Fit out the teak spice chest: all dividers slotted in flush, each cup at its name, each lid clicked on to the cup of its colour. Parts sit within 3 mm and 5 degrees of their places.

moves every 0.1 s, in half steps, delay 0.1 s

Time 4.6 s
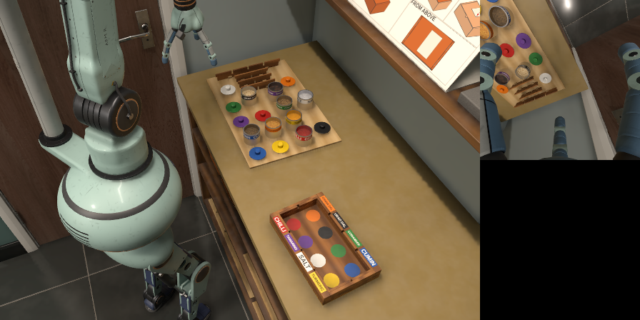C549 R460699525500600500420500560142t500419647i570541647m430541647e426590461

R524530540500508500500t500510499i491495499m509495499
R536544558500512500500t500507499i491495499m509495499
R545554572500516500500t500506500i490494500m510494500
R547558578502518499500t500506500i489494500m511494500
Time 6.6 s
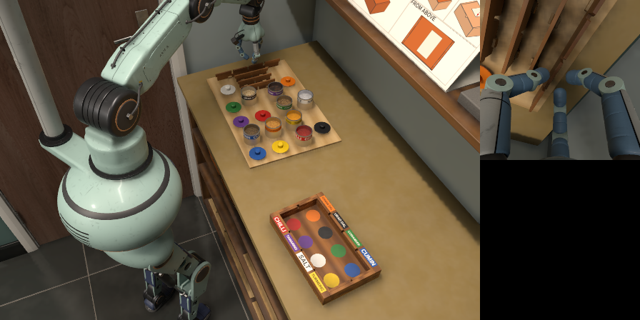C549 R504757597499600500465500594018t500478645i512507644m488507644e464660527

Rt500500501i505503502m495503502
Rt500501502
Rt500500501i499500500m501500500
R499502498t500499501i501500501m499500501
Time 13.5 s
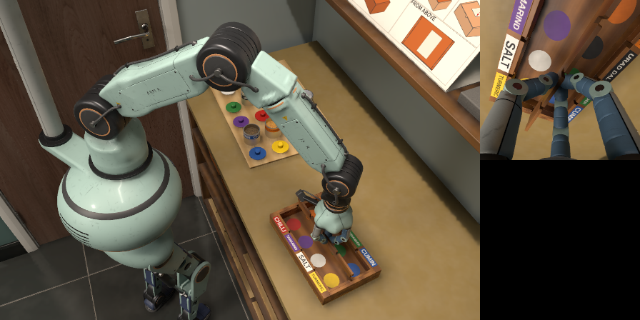C549 R550755400499600501590501544000t500490647i505505645m495505646e494632424

R501510502
R502506499
R503502497
R503502497
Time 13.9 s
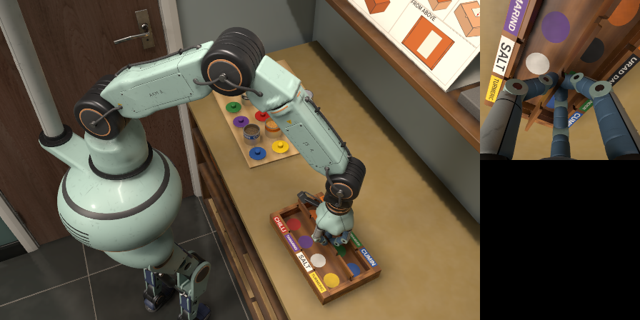C549 R551757401496600501590503544000t500490647i505505645m495505646e495635424

R501506497
R500510500
R498512501
R498510501
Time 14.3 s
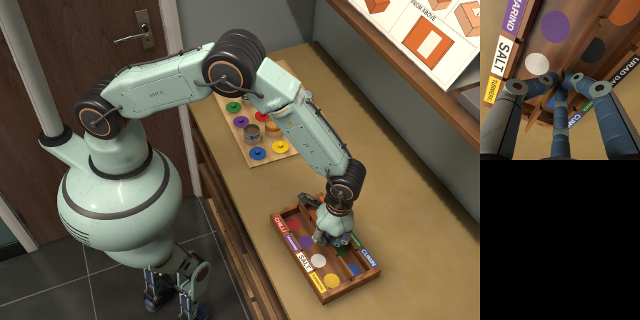C549 R551758401496600501590503544000t500490647i505505645m495505646e496636424

R497506503
R499504503
R498504501
R500504500
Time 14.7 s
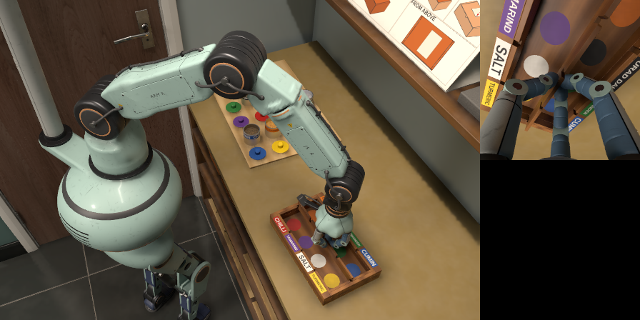C549 R551760401497600501590503544000t500490647i505505645m495505646e496636424

R502502499
R502502499
R500504500
R497506499
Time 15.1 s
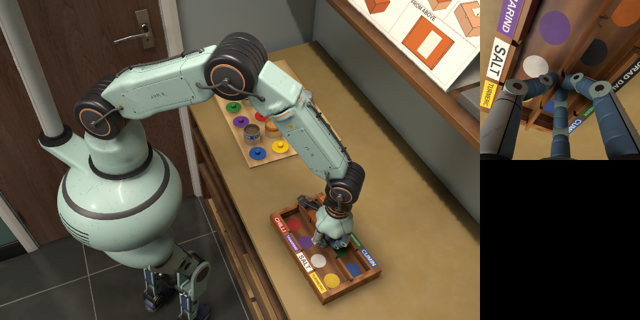C549 R551761401496600501590503544000t500490647i505505645m495505646e496637424

R497506499
R501504502
R503502503
R500504500
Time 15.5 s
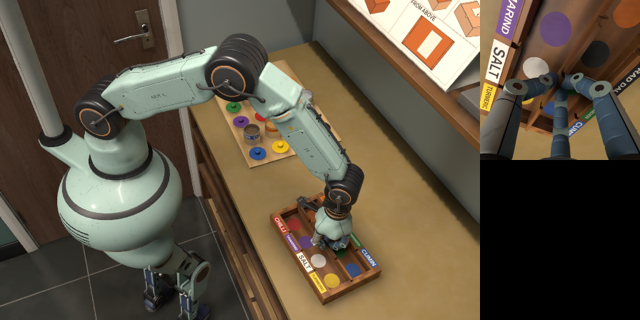C549 R551762401496600501590503544000t500490647i505505645m495505646e497638424

R499506498
R500506500
R501506502
hold
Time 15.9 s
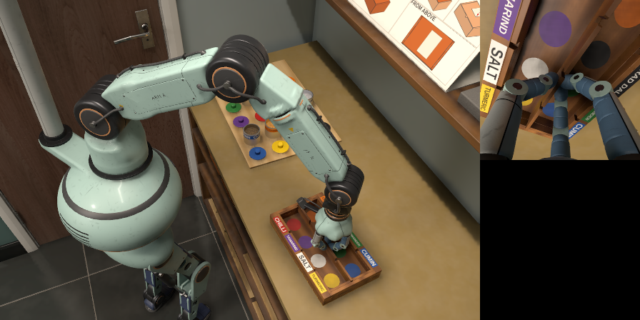C549 R551763401496600501590503544000t500490647i505505645m495505646e497638423

hold
hold
R500504500497500499500
R500506500
R501504502t500516490i484489487m517489486
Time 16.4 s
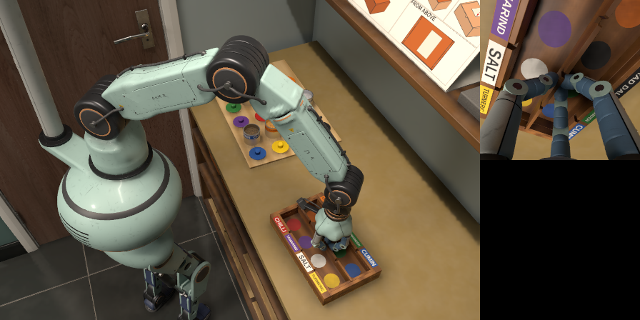C549 R551764401497600500590503544000t500490647i505505645m495505646e497639424

Rt500503497i498497497m502497496
R503500501t500494499i509503501m491503500
Rt500493500i510504502m490504501
Rt500493500i509504502
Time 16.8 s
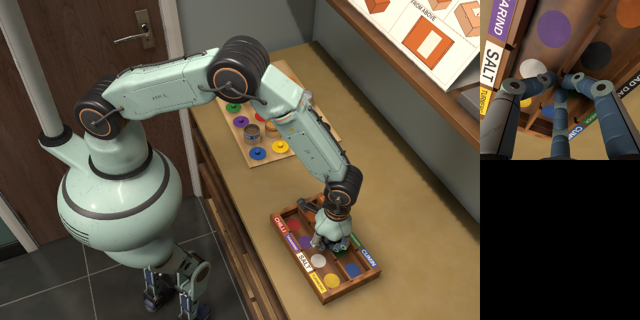C549 R551764401497600500590503544005t500487646i507505645m492505645e497639424

Rt500497500
R500496500
R500478500500498500500t500501500
R497460508500496500500t500499500i501501500m499501500
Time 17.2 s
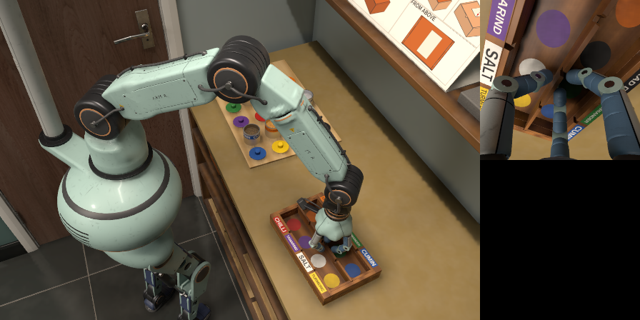C549 R551764401497600500590503544020t500481646i515509647m485509647e497639424

R490456533500490500500
R483462562499482498500
R476476585500478500500i501500500
R473490599500476500500
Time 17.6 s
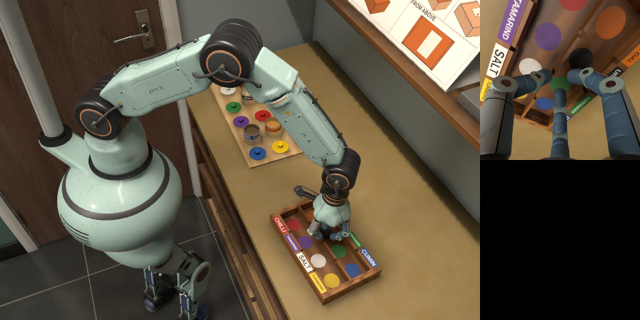C549 R549755408498600499586502551022t500480646i516510647m484510647e494631429

R473498603500474500500
R472498602500474500500
R471498602501474502500
R471498604503476501500
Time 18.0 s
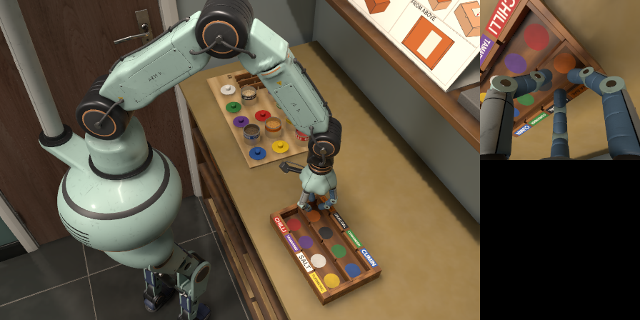C549 R543754430498600498575503567023t500480646i517510647m484510647e491624442

R471498604502476499500
R471498602502474499500
R472498602503476501500
R473498603501476502500
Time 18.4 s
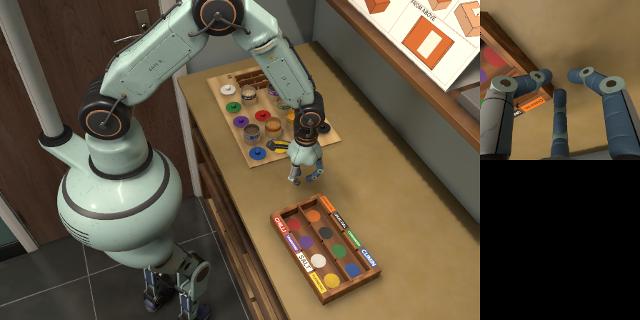C549 R536754453499600498560502580023t500480646i517510647m484510647e488620455

R471498602500474500500
R471498602502474499500
R471498602503474501500
R472498602503476501500
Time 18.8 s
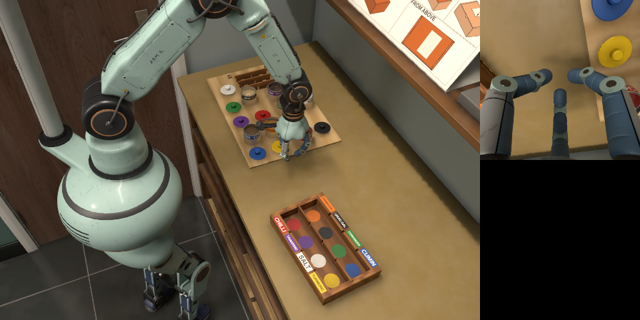C549 R530753476499600498544502590023t500480646i517510647m484510647e484618468

R471498604502476499500
R471498604502474499500
R472498602502474499500
R472500602503476501500
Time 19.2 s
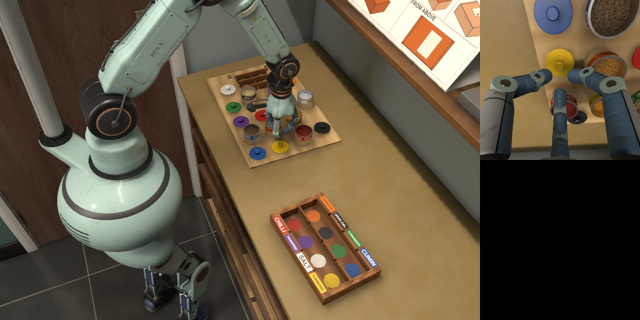C549 R523753498500600498526502597023t500480646i517510647m484510647e479619480

R471500604501476502500
R473498603500476500500
R471498602502474499500
R472498602503474501500
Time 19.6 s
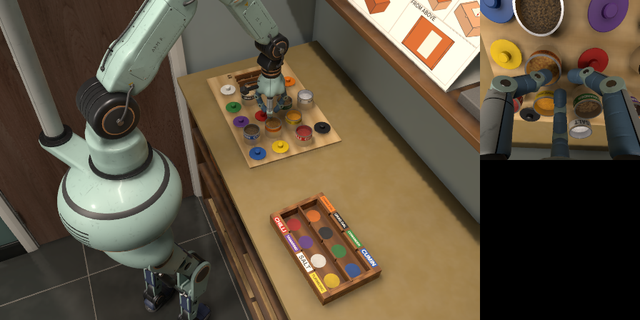C549 R517752521500600498507502600023t500480646i517510647m484510647e474621492

R471498602503474501500
R472500602503476501500
R472500602502476499500
R471500602502476499500
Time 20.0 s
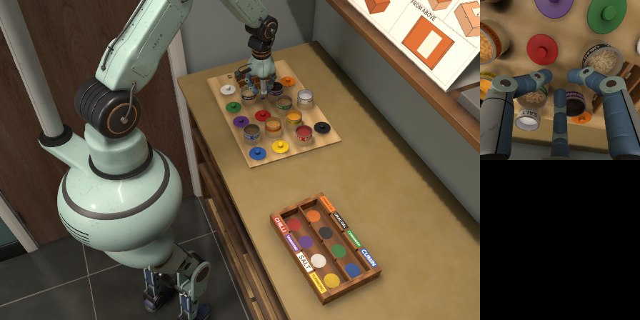C549 R511752544500600499488501599023t500480646i517510647m484510647e470626502

R472508595503476501500
R476520585503478501500
R486532552500484500500
R495536524502490499500
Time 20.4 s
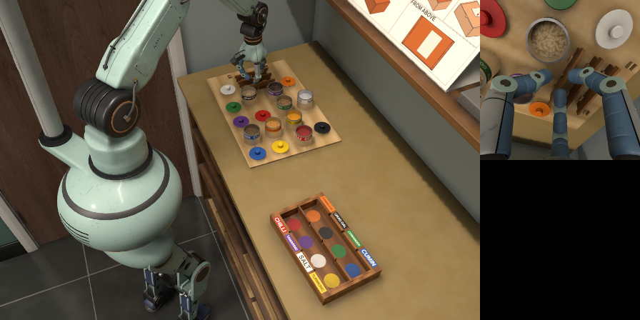C549 R505754564500600500470500596023t500480646i517510647m484510647e466634513

R501524506
R500508500
R500500500500500500500
R500500500
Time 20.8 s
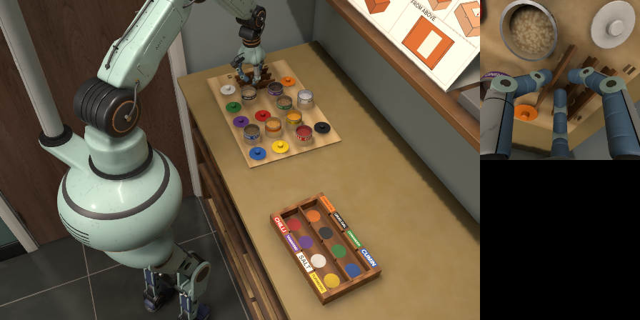C549 R504759568500600500466500594023t500480646i517510647m484510647e467638515

hold
R500502500
R499514498
R497526499t500504500i496497500m504497500
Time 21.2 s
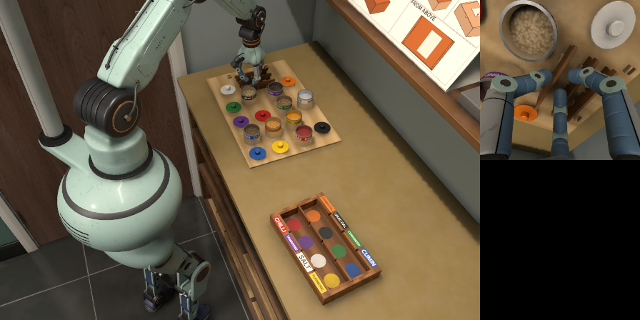C549 R504760568500600500466500594023t500480646i517510647m484510647e467639516

R498528501
R501522502t500504500i495498500m504497500
R500512500t500504500i495498500m505497500
Rt500504500i495498500m505498500
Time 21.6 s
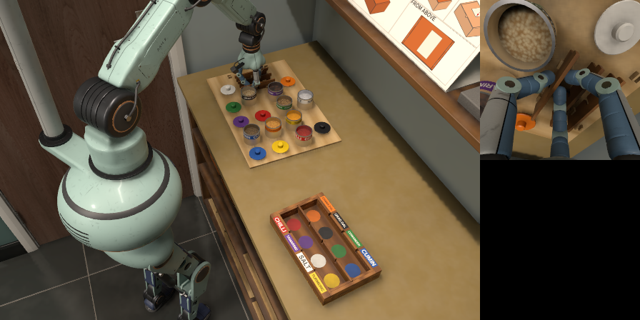C549 R504765568500600500466500594013t500485646i513507647m487507647e468642517

Rt500504500i495497500m505498500
Rt500499500i495497499m505497499
Rt500499500i500499500m505496500
Rt500505498i495496497m504496497
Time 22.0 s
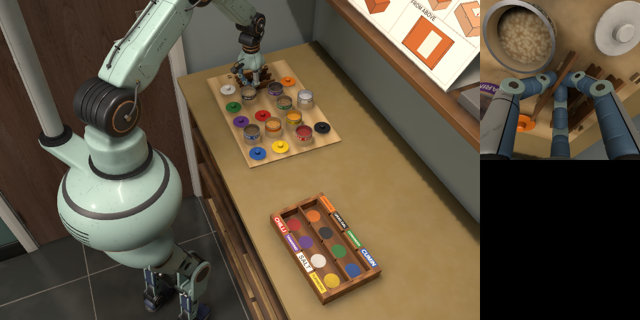C549 R504765568500600500466500594006t500486647i508505647m493505647e468642517

Rt500514494i485491490m514491490
Rt500521489i476486482m523486481
Rt500522486i474485478m525485478
Rt500522487i475485479
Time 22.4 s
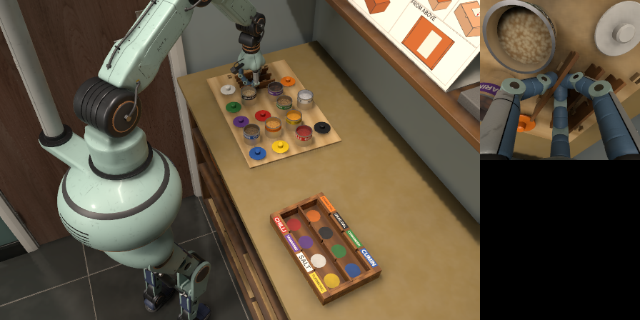C549 R504765568500600500466500594001t500489646i505504646m495504646e468642517

R500496500
R500476500
R502452499
R503434497
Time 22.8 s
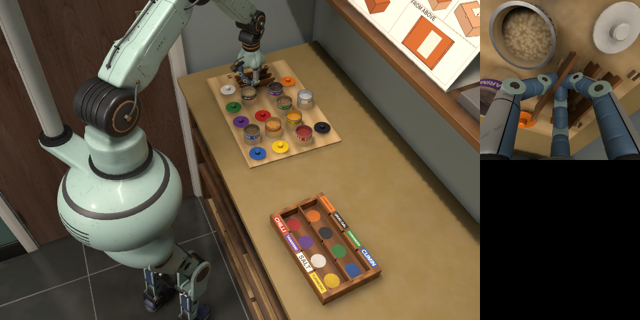C549 R504762568500600500466500594000t500489646i505504645m495504646e467641517

R503430486
R511444456
R519468424498498501500
R524488405
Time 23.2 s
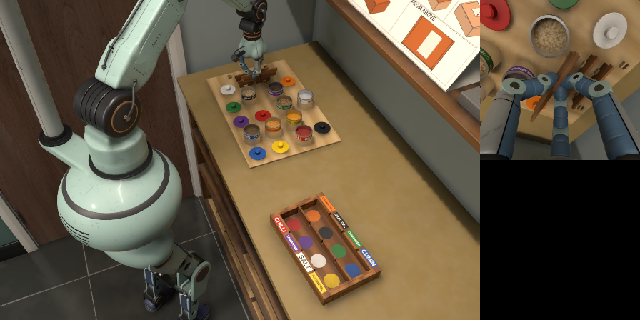C549 R506749561500600500466500594000t500489646i505504645m495504646e465630510

R527498397
R528502394497498499500
R526500395497496499500
R526500395
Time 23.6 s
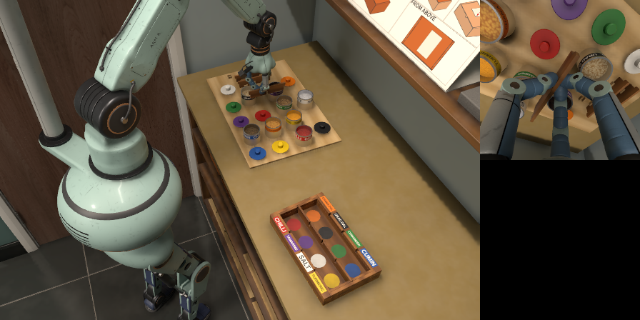C549 R511748538501600499464501593000t500489646i505504645m495504646e468622500

R528502394
R528502394497498499500
R527500392
R526500395497498499500
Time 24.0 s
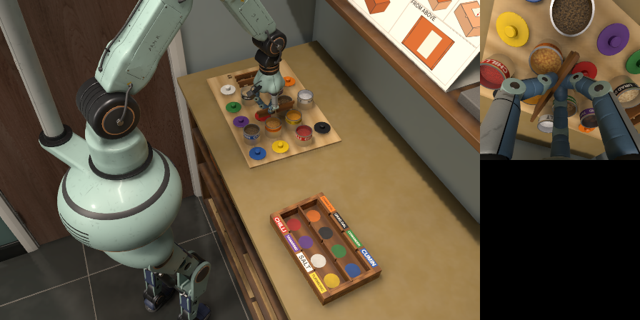C549 R517748514501600499463501593000t500489646i505504645m495504646e472617488

R526502395
R528502394497498499500
R527502392
R526500395497498499500
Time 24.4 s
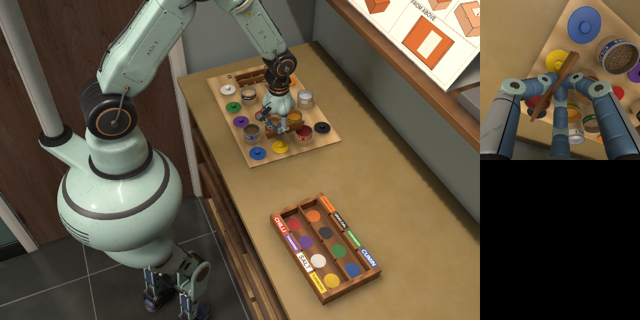C549 R524749491501600498462502592000t500489646i505504645m495504646e476615477

R528500394
R526502395497498499500
R525502393
R526502395498498501500
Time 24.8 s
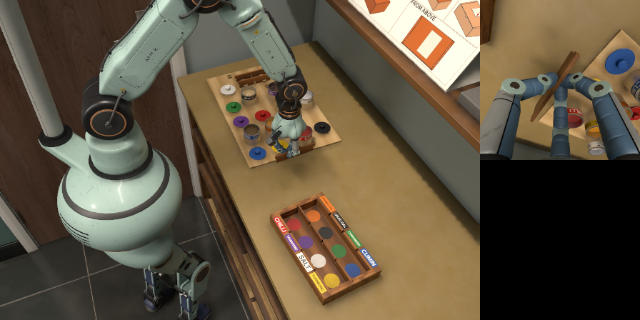C549 R529749467502600498460503592000t500489646i505504645m495504646e480614465

R528502394
R527502392497498499500
R527500392
R527500397497498499500
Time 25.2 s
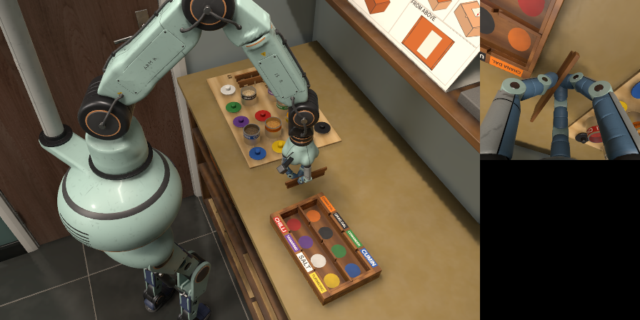C549 R535749444502600497459503591000t500489646i505504645m495504646e484616452

R526502395497498499500
R528502394497498499500
R528502394497498499500
R528502394
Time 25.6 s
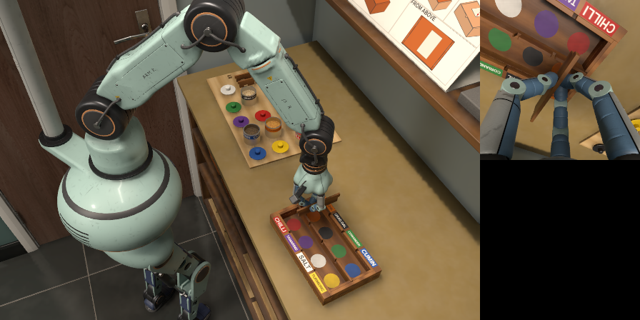C549 R542750420502600496458504590000t500489646i505504645m495504646e487620439

R526502395497498499500
R526502395
R525504402499498498500
R518512427
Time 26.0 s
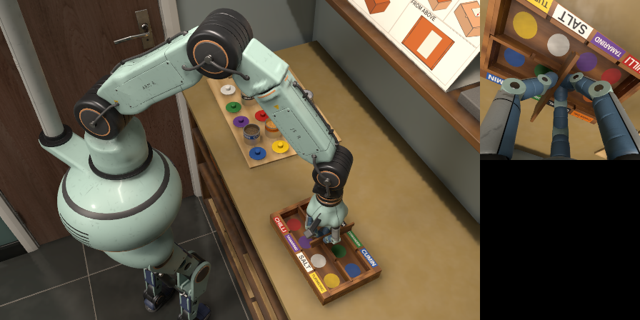C549 R548750397503600496456505590000t500489646i505504645m495504646e489626426

R511520451
R506520478497500499500
R502514495
R501508502
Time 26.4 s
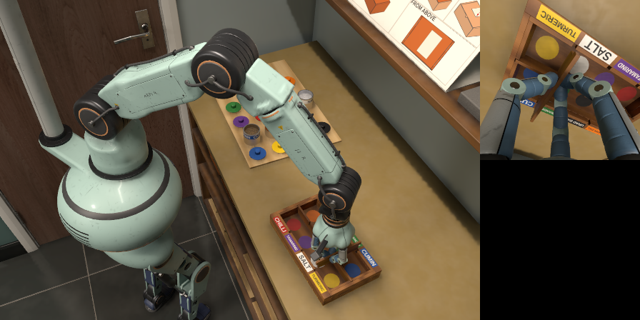C549 R550754388503600495456505590000t500489646i505504645m495504646e491632419

hold
R498502501
hold
hold
hold
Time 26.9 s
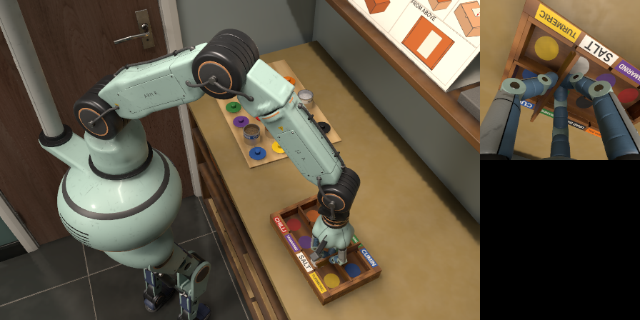C549 R550755388503600495456506590000t500489646i505504645m495504646e492632419

R500508500504500498500
R502514499506500499500
R501514497506500499500
R500510500
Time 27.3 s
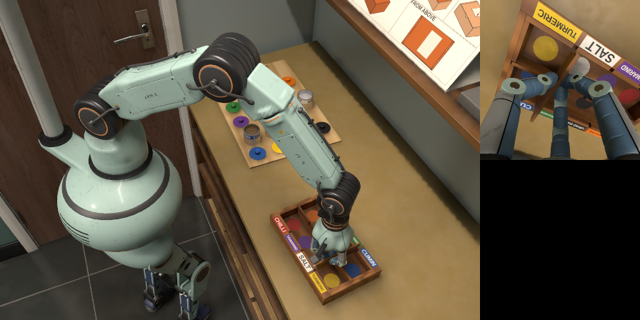C549 R550757388504600498456503590000t500489646i505504645m495504646e492634418

R496504500
R495502498
R497504499
R500506500
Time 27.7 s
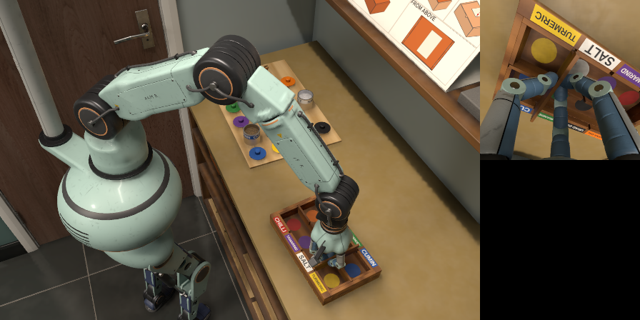C549 R549758388504600499456503590000t500489646i505504645m495504646e492634417

R503508501
R503510501
R503508501
R503504501
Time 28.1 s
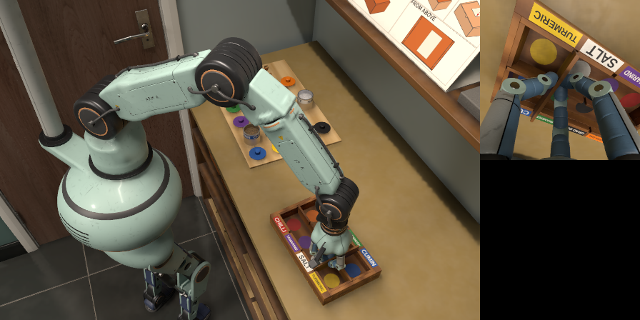C549 R549760388504600499456503590000t500489646i505504645m495504646e493635417

R503504501
R500504500
R497504499
R497502497
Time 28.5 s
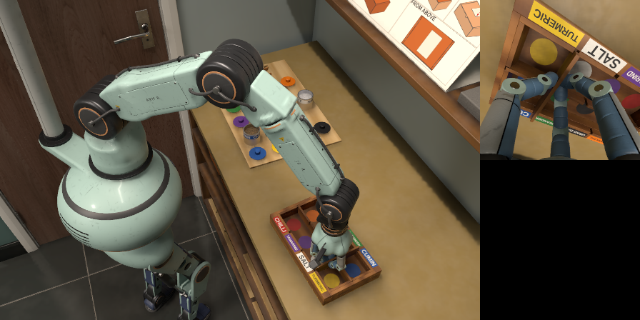C549 R550760388504600499456503590000t500489646i505504645m495504646e493636417

R497502499
R500504500
R500506500
R500504500
